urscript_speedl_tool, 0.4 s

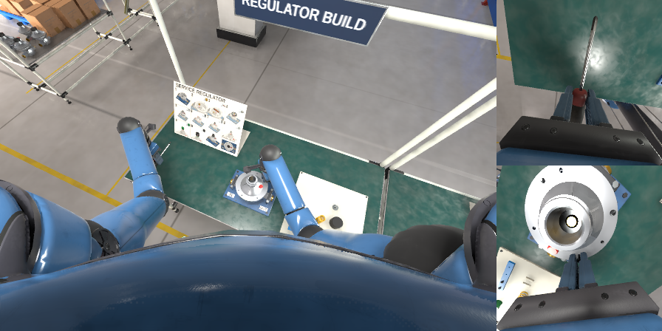R 80 825 348, 0 100 0, -36 0 93, 8. L -424 777 420, 2 100 -6, 93 -4 -37, 27. Base. Camera 942, 0 89 45, 100 0 0

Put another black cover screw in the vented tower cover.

speedl(in_tool([0.000, 0.000, 0.030, 0.00, 0.00, 0.00]), a=5) # right
rq_move(255) # right
speedl(in_tool([0.000, 0.000, 0.000, 0.00, 0.00, 0.00]), a=5) # left
rq_move(255) # left
set_base([0.000, 0.000, 0.000])
